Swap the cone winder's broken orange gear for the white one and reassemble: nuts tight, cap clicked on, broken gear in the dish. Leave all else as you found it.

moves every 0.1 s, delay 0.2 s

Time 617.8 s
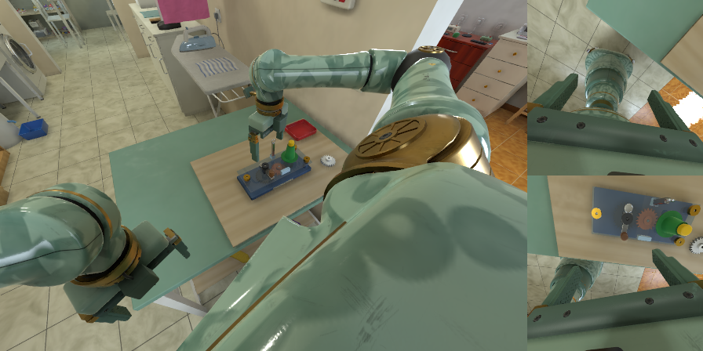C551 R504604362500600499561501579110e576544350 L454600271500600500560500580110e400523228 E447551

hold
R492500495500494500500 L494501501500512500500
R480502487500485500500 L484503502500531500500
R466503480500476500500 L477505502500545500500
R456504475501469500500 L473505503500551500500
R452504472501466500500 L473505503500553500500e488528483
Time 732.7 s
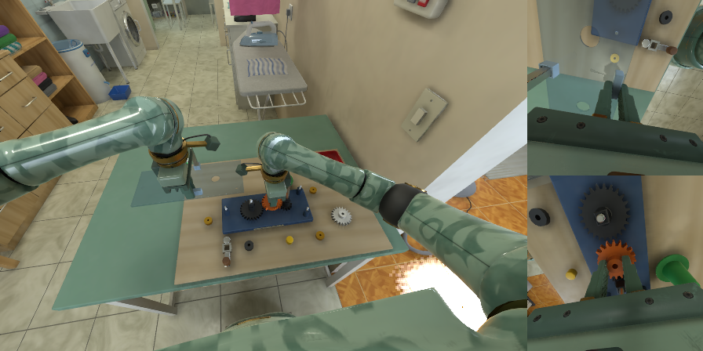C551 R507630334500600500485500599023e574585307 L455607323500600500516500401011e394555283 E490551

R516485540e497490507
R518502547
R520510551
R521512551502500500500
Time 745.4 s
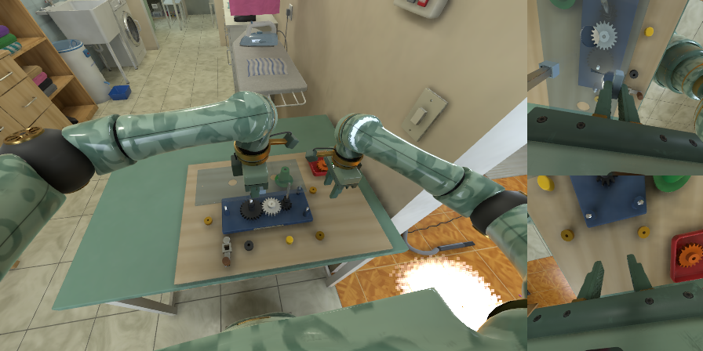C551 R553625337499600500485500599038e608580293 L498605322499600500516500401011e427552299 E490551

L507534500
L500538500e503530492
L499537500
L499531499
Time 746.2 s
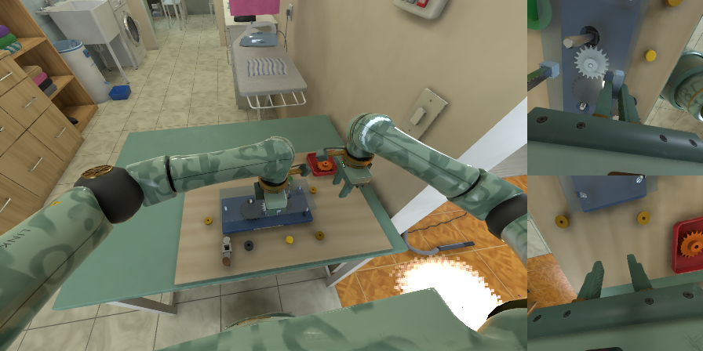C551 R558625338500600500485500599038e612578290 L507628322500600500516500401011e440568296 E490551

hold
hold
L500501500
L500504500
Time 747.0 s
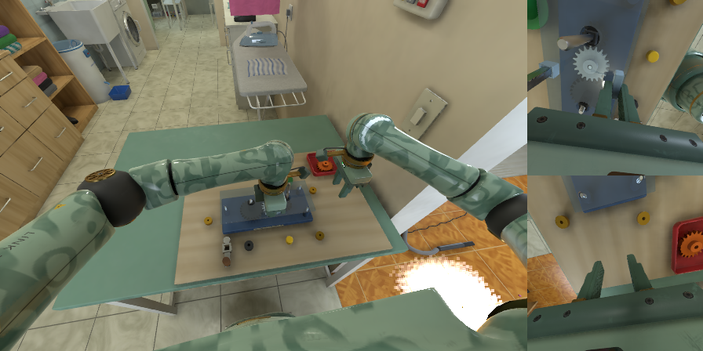C551 R558625338500600500485500599038e612578290 L507631322500600500516500401011e440570295 E490551

L500504499
L500504499
L500504500
L500504500
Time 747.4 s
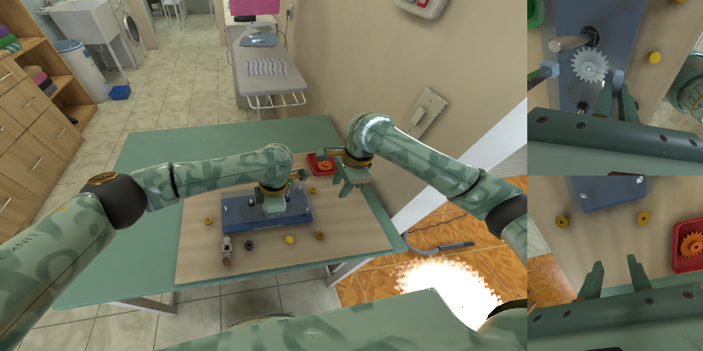C551 R558625338500600500485500599038e612578290 L507633322500600500516500401011e440571295 E490551

L500504500
L500503499
hold
L500500499500500500500
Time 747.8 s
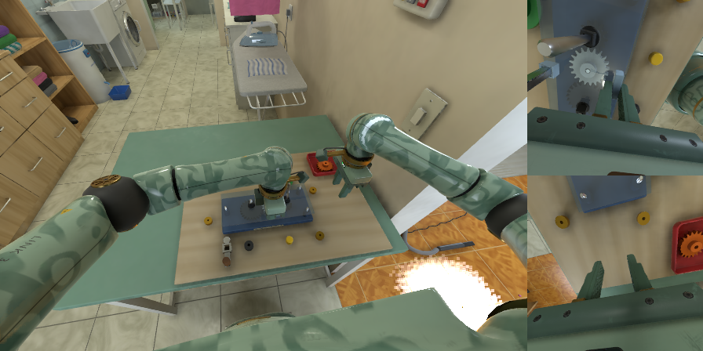C551 R558625338500600500485500599038e612578290 L507635322500600500516500401011e441572294 E490551

hold
hold
L500501500499500500525
hold
hold
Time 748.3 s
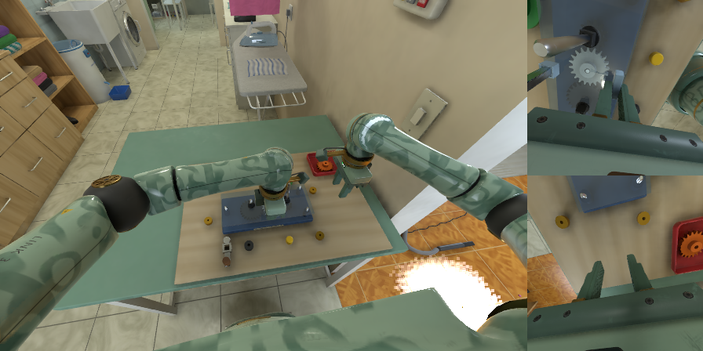C551 R558625338500600500485500599038e612578290 L507635323500600500516500401029e441572294 E490551

hold
R498502496500496500500 L499495499
R493509486500487500500 L499484499500499500500
R487518474500478500500 L492475500500496500500
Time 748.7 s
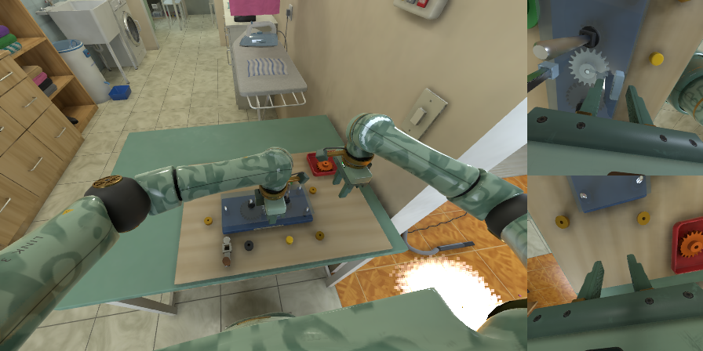C551 R558625337500600500483500598038e612578290 L506635322500600500516500401036e441572294 E490551

R482524464500469500500 L476476501500492500500
R479527460500465500500e496522482 L461485501500488500500
R478528460500464500500e494524481 L452495501500487500500
R480525463500467500500 L449501501500486500500
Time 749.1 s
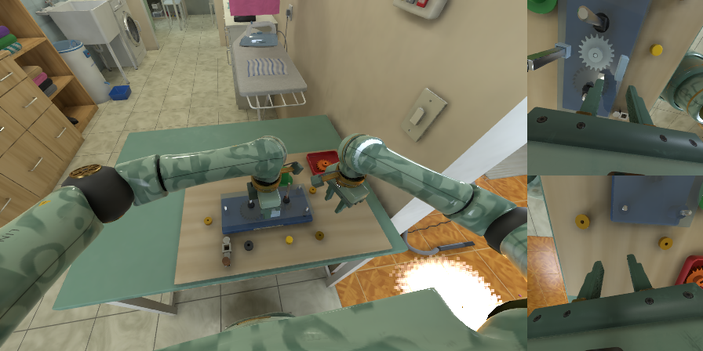C551 R551635324500600500445500584038e611585284 L498626323500600500527500404036e431566296 E490551

R485519471500474500500 L448506501500485500500
R491513481500483500500 L449509501500485500500
R496506490 L450513501499486501500
R499501497500498500500 L452517501499486501500
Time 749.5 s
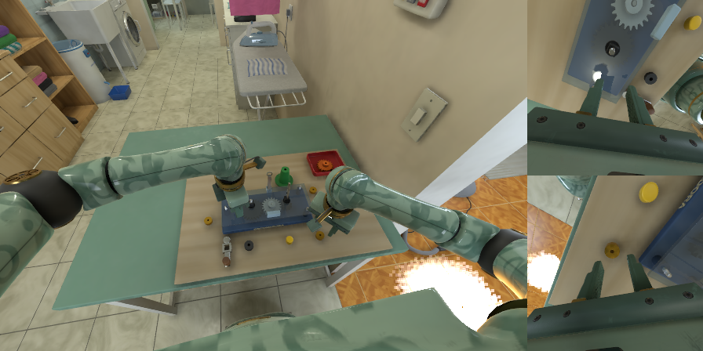C551 R545643312500600500418500557038e609591279 L477628323501600501546500411036e412566291 E490551

L457523501500487501500
L466527500500488500500
L480525500500491500500
L491519500500494500500
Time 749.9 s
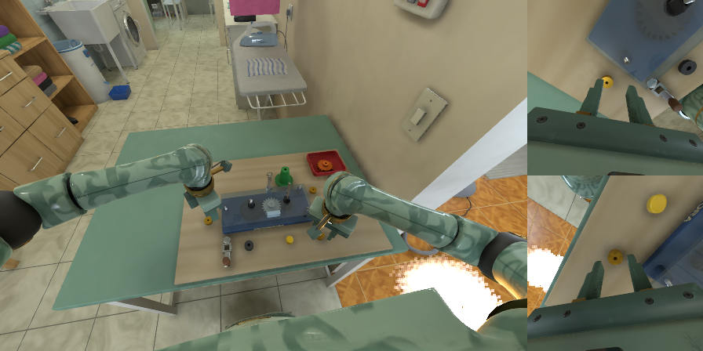C551 R544643311500600500417500555038e609591278 L459637323500600500562500422036e401570283 E490551

L498510500
hold
hold
R499507500 L500507499
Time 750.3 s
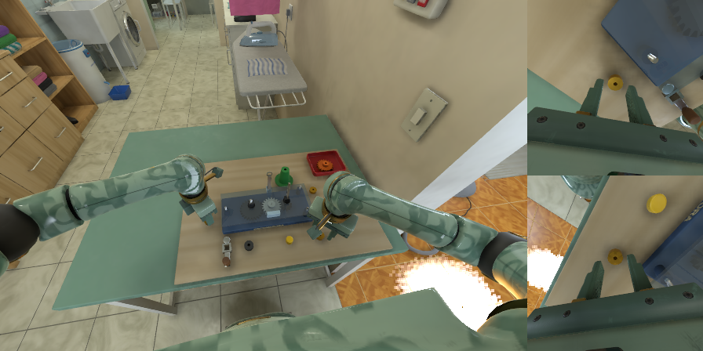C551 R544643311500600500417500555038e609591278 L457642324500600500566500425036e401572281 E490551

R499515500 L500514499
R500517499 L500516499
R500512499 L501512499
R500507499 L500507499
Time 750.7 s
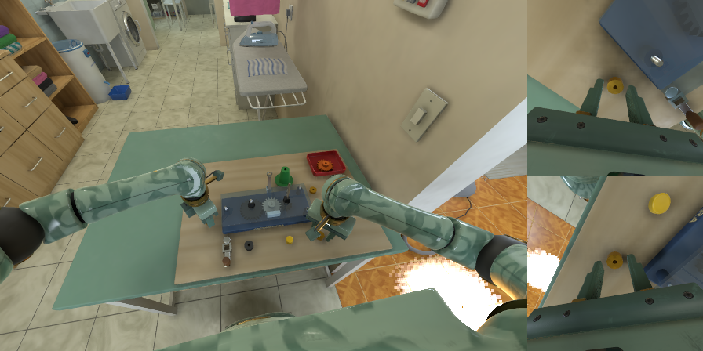C551 R544647311500600500417500555038e608592277 L457646323500600500566500425036e401574281 E490551

L500502500
hold
hold
R500499500500500500462 L500499500501500501464
hold
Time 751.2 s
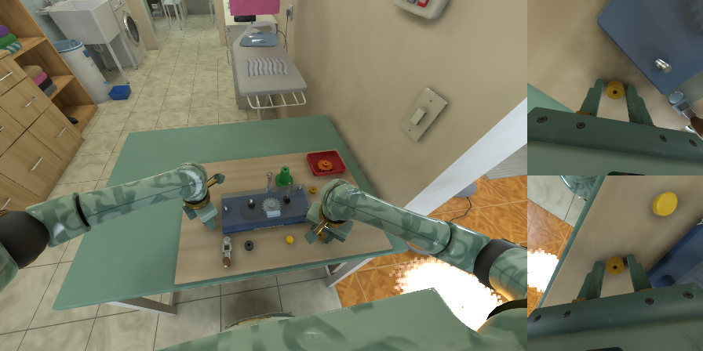C551 R544650311500600500417500555038e608594276 L457649323500600500566500425036e402576280 E490551

L500499499500500500500
hold
R500498500500498500500 L500498500500497500500
R500490500500487500500 L501490500500486500500
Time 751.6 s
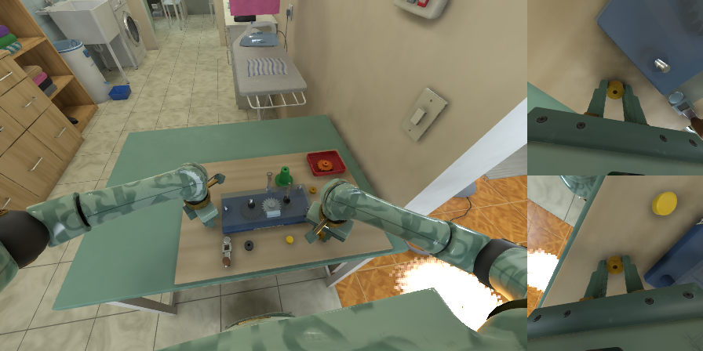C551 R544650311500600500417500555024e608594276 L457649323500600500566500425024e402576280 E490551

R499480501500474499500 L502480500500473500500
R498474504500461499500e501491512 L502474501500462500500
R496473507500453500500e498492514 L504473501500454501500
R493474511500450500500e496492516 L507473502500450501500
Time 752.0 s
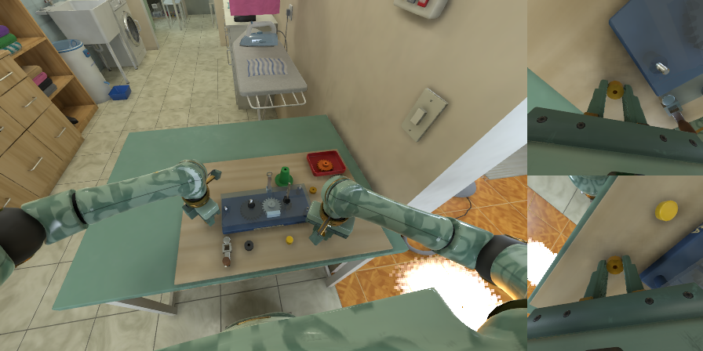C551 R544645311500600500405500533024e608591280 L457643323500600500584500445024e401572281 E490551

R492477514500450500500e492493519 L510474503500450500500
R490479517500450500500e488495519 L515476505500450500500
R489482519500450499500e486498518 L519480506500449500500
R488485522501450499500e483500517 L523485507500449501500
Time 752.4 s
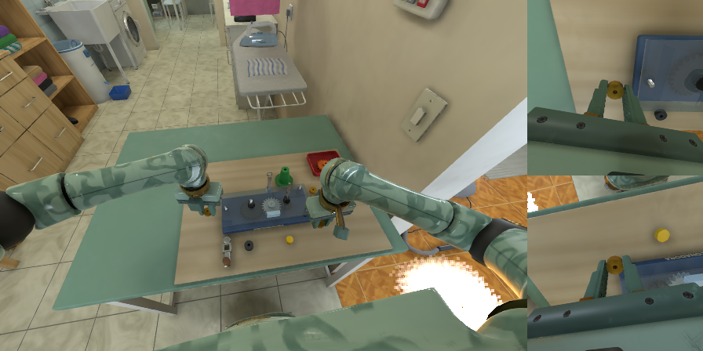C551 R542635316500600500404500471024e607589285 L460634324500600500600500504024e401566284 E490551

R488489522501451500500e482502514 L524491507500451501500
R490498517500458500500e483507507 L520500506501457500500
R493507511500468500500 L513508504501467500500
R496507505500481500500 L506507501500481500500
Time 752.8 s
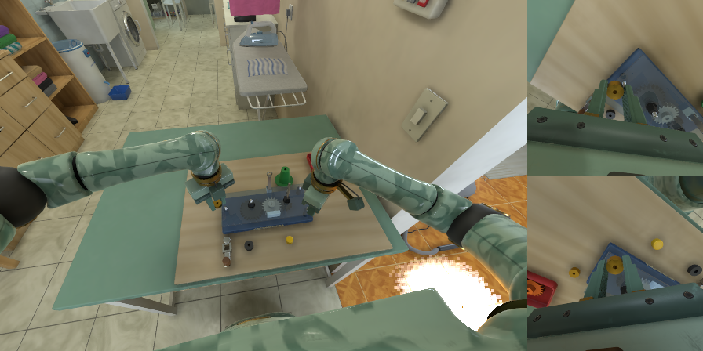C551 R536629325500600500454500411024e598589292 L470628327499600499567501574024e410560291 E490551

L502502500500493500500
R500500500501499500500
hold
hold
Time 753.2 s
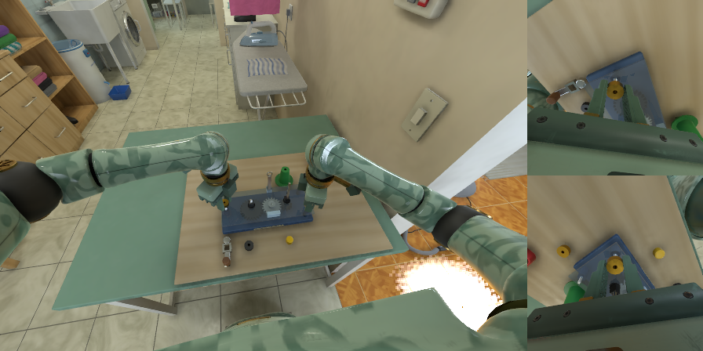C551 R535631328500600500476500403024e596591292 L472630328500600499547501588024e412561292 E490551

hold
R500501499 L499502500
R500503499 L499504500
R500505500 L499505499
R500505500 L500504499
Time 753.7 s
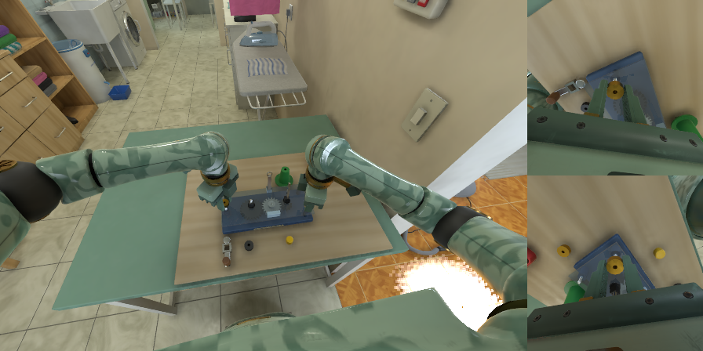C551 R535632327500600500476500403024e596592291 L472631328500600499548501588024e412561292 E490551

R500504499 L500504500
R500504500 L500504500
R500504500 L500505500
R500504500 L500504499
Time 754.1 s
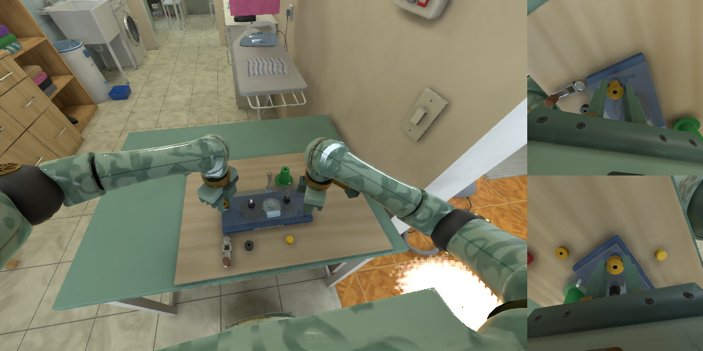C551 R535634327500600500476500403024e596593290 L472633328500600499548501588024e412562292 E490551

L500502499
R500502500
hold
hold
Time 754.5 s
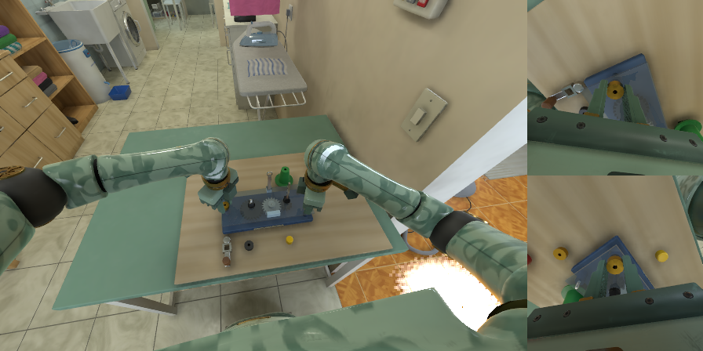C551 R535635328500600500476500403024e596593290 L472634328500600500548500588024e412563292 E490551

R500502500500522500500 L500501499500522500500
R500502500500545500500 L500501499500544499500
R500502500500556501500e501498500 L500501499499555499500e501510496
R500502500500556501500 L500501499499556500500
R500502500500556501500 L500501499499557500500
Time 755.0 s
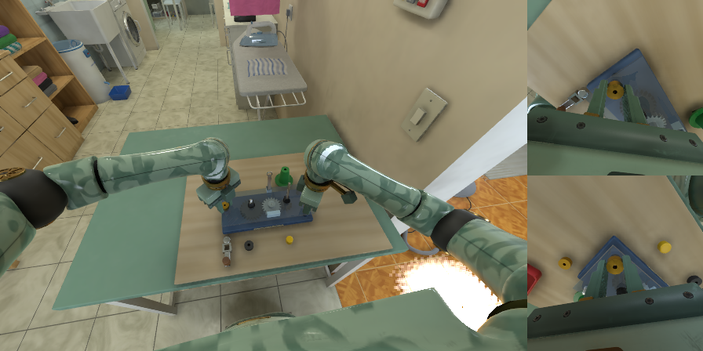C551 R535635328500600500440500420024e596592291 L472634328500600500578500563024e412565291 E490551

R500502500500556501500e502499501 L500501499499556499500
R500502500500556501500 L500501499499556499500
R500502500500557501500 L500501499499556500500
R500502500500557501500e501499500 L500501499499557500500
